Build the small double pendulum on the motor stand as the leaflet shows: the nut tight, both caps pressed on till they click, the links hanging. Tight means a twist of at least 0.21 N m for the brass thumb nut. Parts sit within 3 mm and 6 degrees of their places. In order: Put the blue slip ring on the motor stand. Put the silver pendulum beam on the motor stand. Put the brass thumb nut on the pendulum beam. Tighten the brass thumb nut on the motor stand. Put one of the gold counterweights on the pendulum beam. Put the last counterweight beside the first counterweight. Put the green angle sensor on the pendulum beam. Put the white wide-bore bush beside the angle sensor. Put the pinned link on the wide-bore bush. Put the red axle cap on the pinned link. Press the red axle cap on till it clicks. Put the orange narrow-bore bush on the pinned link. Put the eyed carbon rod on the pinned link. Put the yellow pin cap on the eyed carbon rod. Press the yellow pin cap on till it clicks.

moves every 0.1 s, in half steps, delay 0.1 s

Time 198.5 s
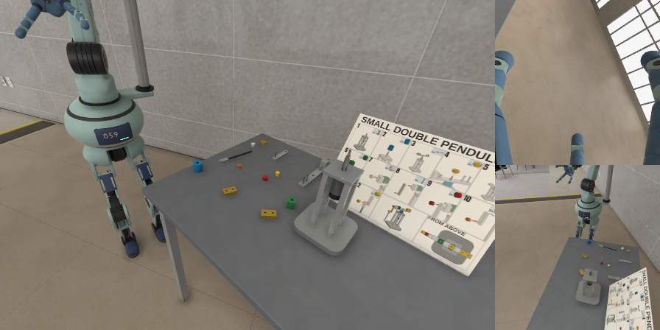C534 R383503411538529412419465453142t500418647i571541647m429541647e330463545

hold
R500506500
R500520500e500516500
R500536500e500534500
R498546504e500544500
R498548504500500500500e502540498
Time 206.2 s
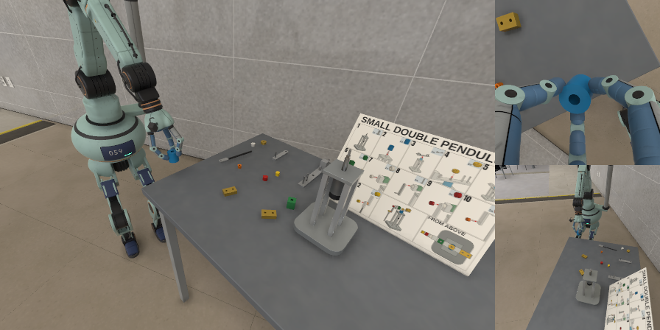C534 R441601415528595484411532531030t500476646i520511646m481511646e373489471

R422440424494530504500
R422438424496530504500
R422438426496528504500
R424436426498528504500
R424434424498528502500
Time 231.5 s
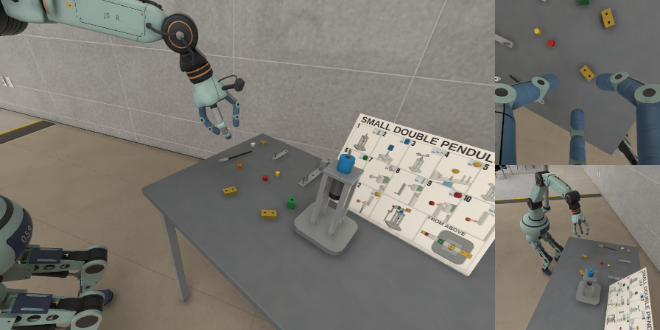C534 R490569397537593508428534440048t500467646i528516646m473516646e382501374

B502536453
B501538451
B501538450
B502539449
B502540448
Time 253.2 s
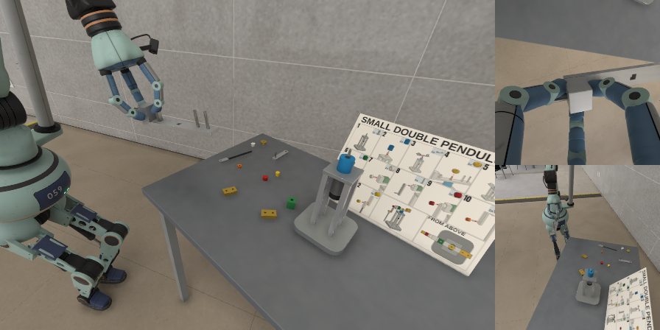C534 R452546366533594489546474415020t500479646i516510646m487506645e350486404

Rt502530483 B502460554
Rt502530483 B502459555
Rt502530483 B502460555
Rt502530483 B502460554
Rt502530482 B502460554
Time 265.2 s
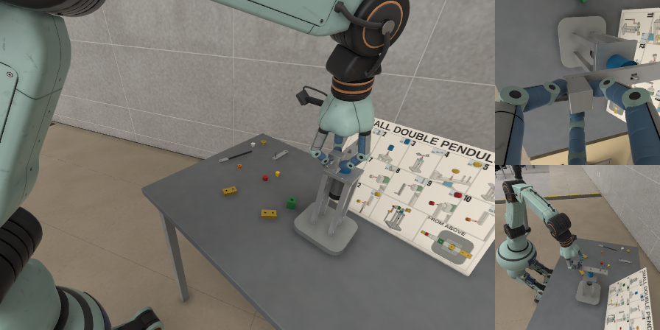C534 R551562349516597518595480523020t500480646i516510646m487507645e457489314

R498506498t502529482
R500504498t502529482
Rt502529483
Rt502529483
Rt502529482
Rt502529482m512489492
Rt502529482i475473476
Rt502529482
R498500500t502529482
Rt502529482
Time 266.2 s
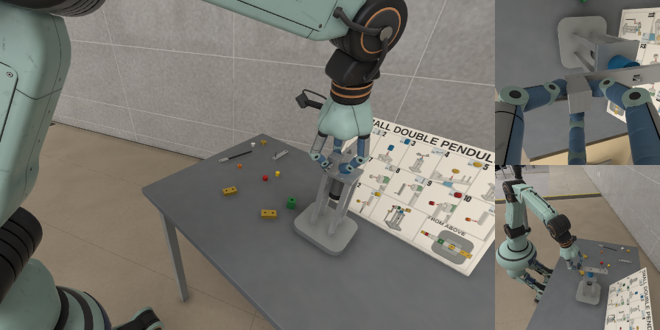C534 R551563349516597518595480523020t500480646i515510645m487507645e457489314

Rt502529482
Rt502529482
R500502498t502529482
Rt502529482
R498502500t502529482
Rt502529482
Rt502529482
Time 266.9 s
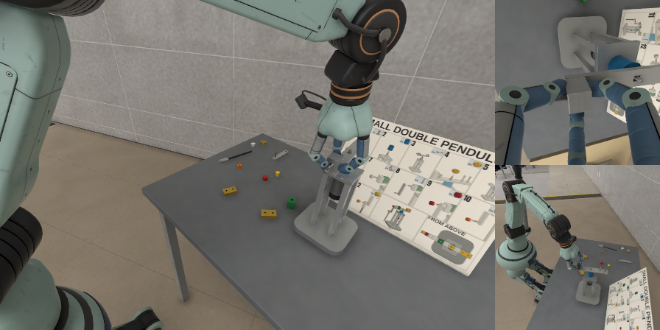C534 R551563349517597518595479523020t500480646i515510645m486507645e457489314

Rt502529482
Rt502529482
Rt502529482
Rt502529482
Rt502529482i476473477
Rt502529482
Rt502529482
R500502498t502529482
Rt502529482
Rt502529482
R498502500t502529482
Rt502529482
R498500498t502529482
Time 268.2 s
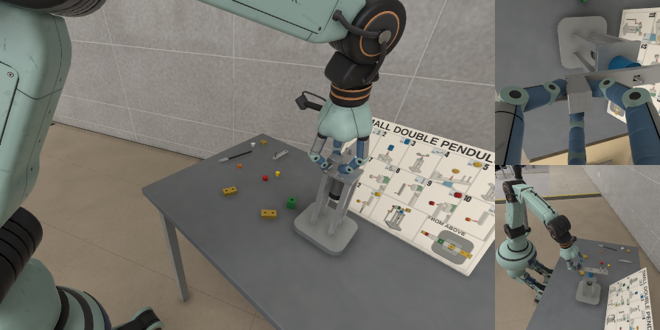C534 R551564349516597518595480523020t500480646i515510645m486507645e458489314

Rt502529482
Rt502529482
R500498500500500500500t502529482
Rt502529482
Rt502529482
Rt502530482
Rt502530482
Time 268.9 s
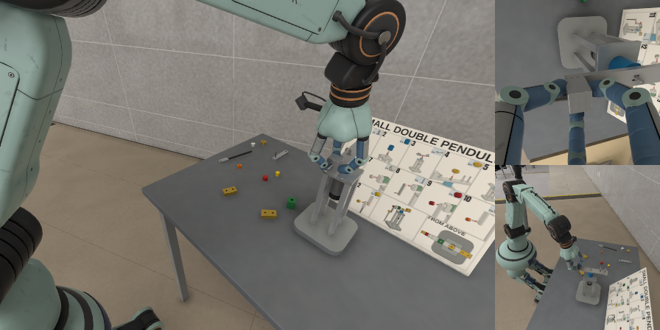C534 R551564349516597518595480523020t500480646i515510645m486507645e458489314

R498500498t501517492i484484489m507494496
Rt500502500i498498500m501499500
Rt500498500i501501500m498501500
Rt500496500i503501500m497502500
R500500500t500494499i506503500m491505500
Rt500493499i508503500m491506500
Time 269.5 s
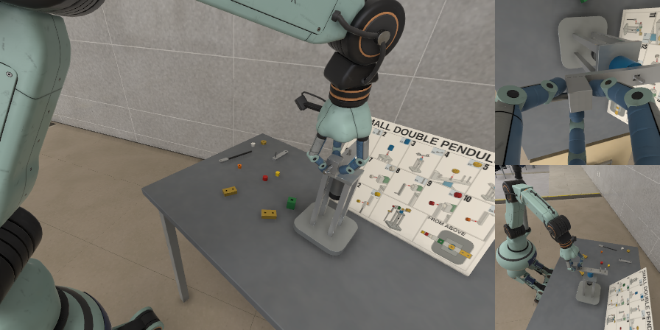C534 R551564349516597518595479523026t500476646i517512646m484508646e457489314

Rt500495500i509503501
Ri509504502m497503501
R500492500t500501501i507504502
R500470500i502502501
R500444502i498499500
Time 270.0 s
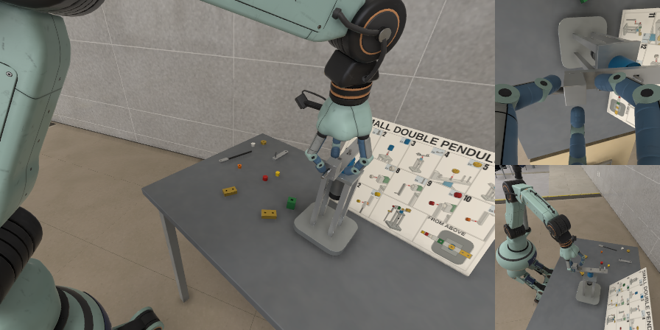C534 R551562349516597518595480523043t500471646i527515647m476514647e457489314

R500418506498498500500
R490424528496488494500i497499500
R470460570492470486500
R453502600490460480500
R449528604492458480500
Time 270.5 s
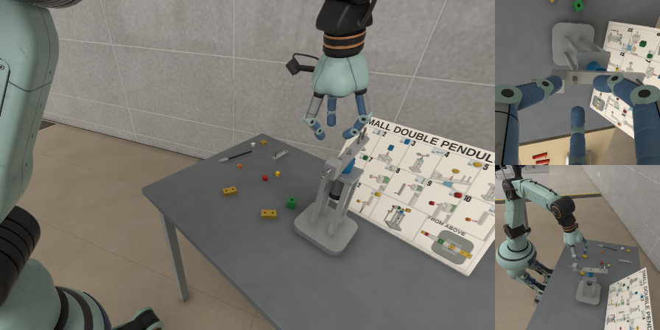C534 R547548359521596517589474538040t500472647i524514647m476514647e454488315

R449542600494460484500
R451552594496464488500
R447560596496468492500
R443562592498470494500
R441564588500472496500
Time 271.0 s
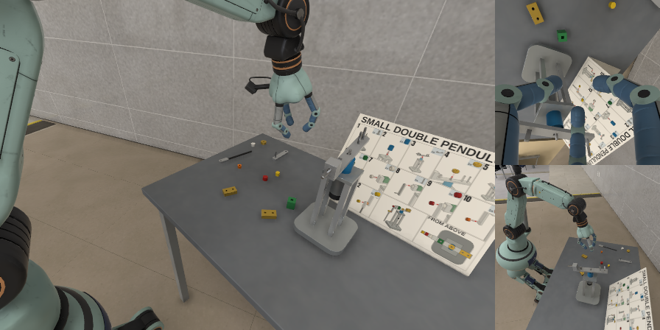C534 R532561386527594520567467567040t500472647i524514647m476514647e447486321

R440564582500474498500
R440564582500474498500
R439562586500472498500
R441560586498472498500
R443560590500470498500
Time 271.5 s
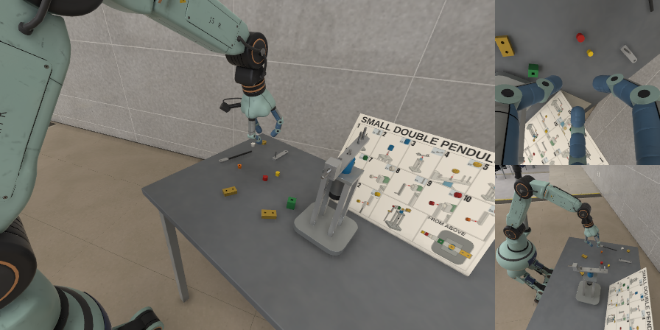C534 R516578410524594525547466582040t500472647i524514647m476514647e447490330

R445560594500468496500
R447558594500468494500
R447556596500468494500
R449554594500468494500
R447556594500468494500
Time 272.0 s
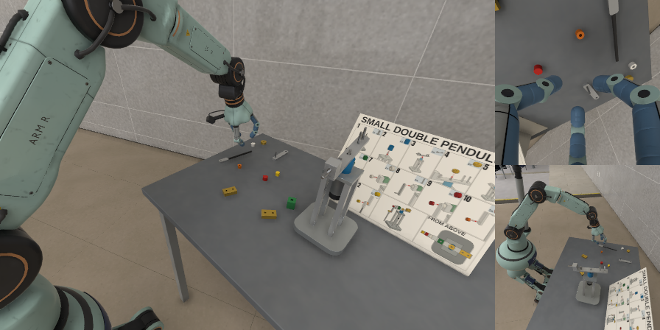C534 R501594435520593530519467592040t500472647i524514647m476514647e449499345

R447556592500468494500
R450552584500468494500
R458544568502474494500
R466536554502480496500
R474526540502486496500
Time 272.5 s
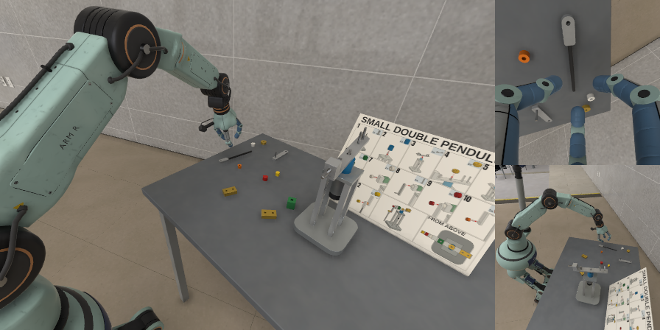C534 R487608457516593534492467594040t500472647i524514647m476514647e448513360

R484518526500490498500
R494506510
hold
R500500500502500500500
hold
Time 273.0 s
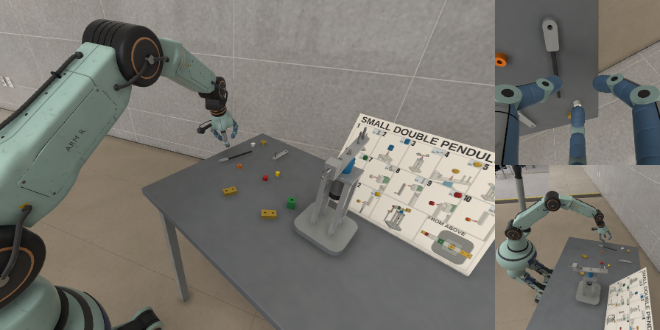C534 R484611462515592535486467593040t500472647i524514647m476514647e447518365

hold
B503499500
B512497500
B526494500
B540491501
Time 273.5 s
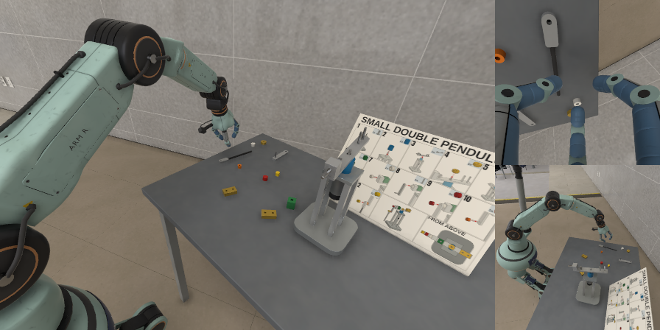C534 R487610463516592536486466593040t500472647i524514647m476514647e449518366

B550489501
B556488501
B558487501
B557487501
B550489500
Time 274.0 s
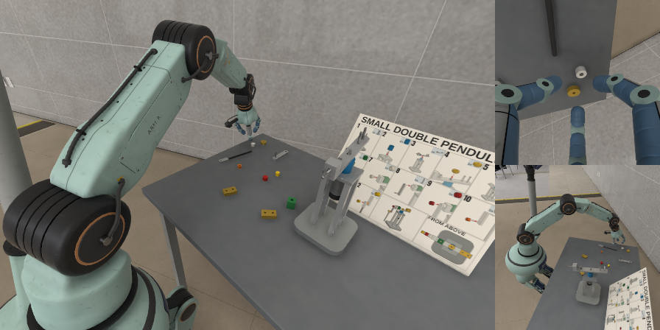C534 R511611480515592535485467593040t500472647i524514647m476514647e472518381

B540491500
B528494500
B513497500
hold
hold
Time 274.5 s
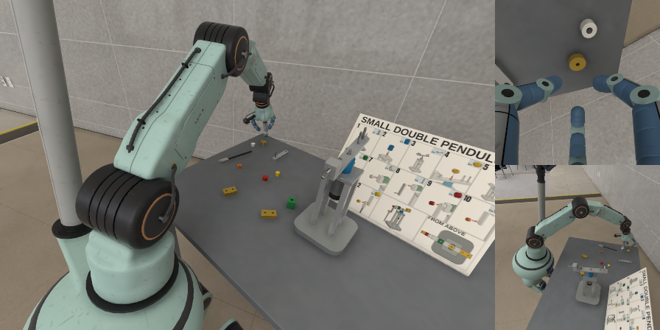C534 R525611489515592535486467593040t500472647i524514647m476514647e488518391

hold
hold
hold
hold
R502502504498484494500t500498500i502501500m498501500
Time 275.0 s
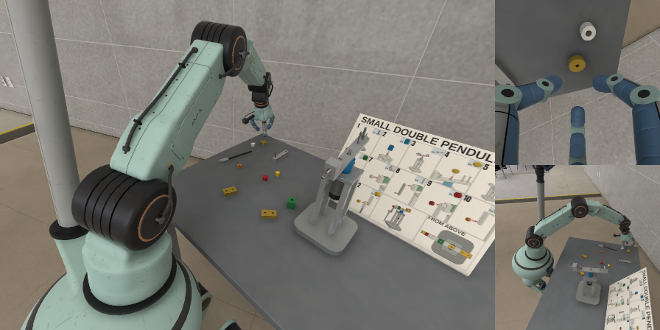C534 R524611489515592535485467593040t500472647i524514647m476514647e488518391

R504506512494464486500t500497500i503501500m497501500
R506512518490444478500
R504514524488428472500
R500516528488416468500
R498518530484408466500
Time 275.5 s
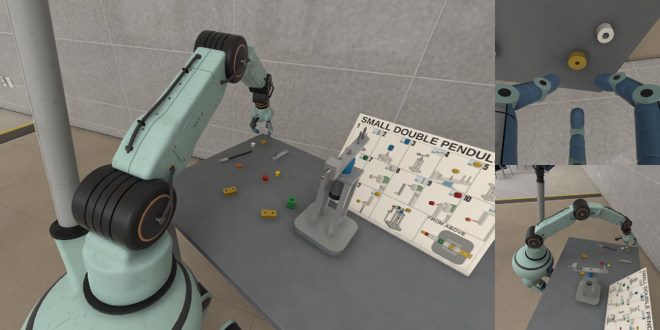C534 R525613493515592536439480577046t500469647i527515647m473515647e488522394

R500520526476408468500
R504520520468412474500
R504518504462420484500
R502518490462434492500
R500528484470452496500
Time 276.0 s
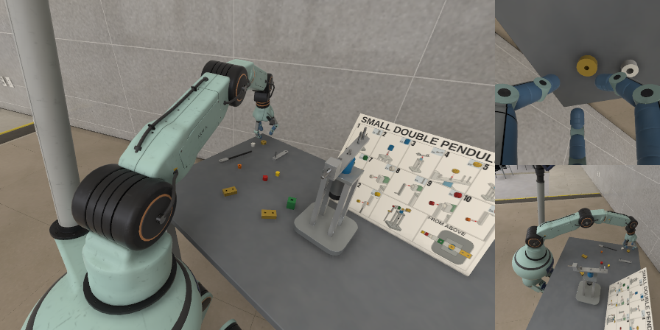C534 R526618497511597521401510509046t500469647i527515647m473515647e489539402

R498540484480468498500
R500544492490486500500
R500538498
R500522500500500500500
hold
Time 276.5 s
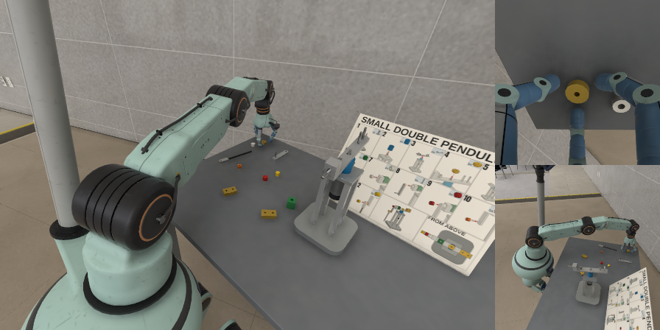C534 R525628494509599510401510488046t500469647i527515647m473515647e490556406

R500504500
Ri501501500
Rt500505500i496498501m505497500
hold
Rt500505500m505497500
Rt500505500i495498500m505497500
Rt500505500i495497500m505497500
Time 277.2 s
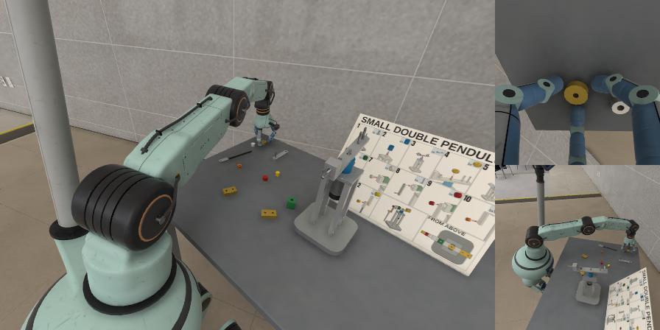C534 R525628494509599510401510488036t500474647i523513647m477513647e490555406

Rt500505500i495497500m505497500
Rt500505500i496498500m505497500
Rt500505500i496498500m505497500
Rt500500499i496498500m501500499
Rt500505498i495497498m506496497
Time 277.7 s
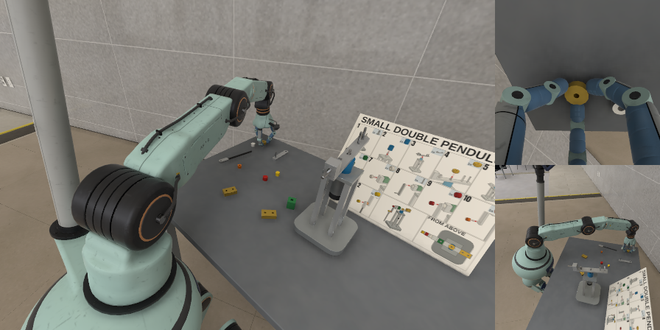C534 R525628494509599510401511488024t500479648i517510647m482510648e490555406

Rt500509496i491494495m512493494
Rt500513495i487492493m516491492
R500498500t500508496i491495495m511494494
R500478500
R504454498t500508497m510493495
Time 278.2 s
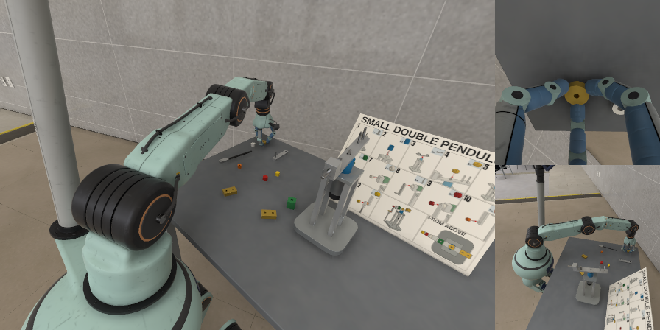C534 R525628494509599510401510488022t500480646i516509646m484510647e490555406

R520432486502502498500
R538422470506506498500
R546416450508510500500
R546420436508510500500
R542424424508510498500
